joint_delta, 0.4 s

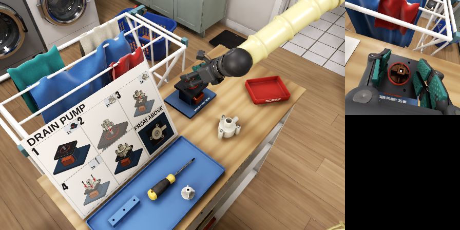R joints 86 51 64 112 24 59 96, 801 -255 127, 71 -8 -70, -11 -99 0, 58. Torso joints 814. Camera 418 387 817, 37 -51 -78, -80 -60 0

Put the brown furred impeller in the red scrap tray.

R495494500486497492501500
